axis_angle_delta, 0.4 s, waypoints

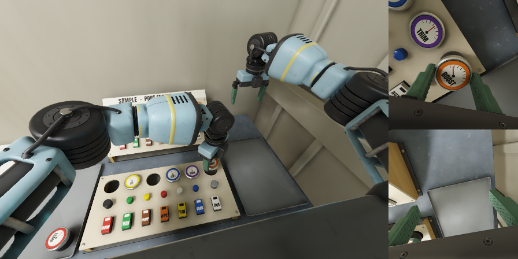R 605 -342 1090, 1 0 -100, -1 -100 0, 110. L 409 -140 970, 0 0 -100, 65 -76 -1, 57. Base. Head -11 44. Camera 118 -16 1429, 71 -14 -69, -20 -98 0

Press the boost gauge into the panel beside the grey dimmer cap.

left position: -0.1 -0.3 -1.2; rotation: 0.00 0.00 -1.00 1.0; gripper: 4.2
head: 0.0 -0.1
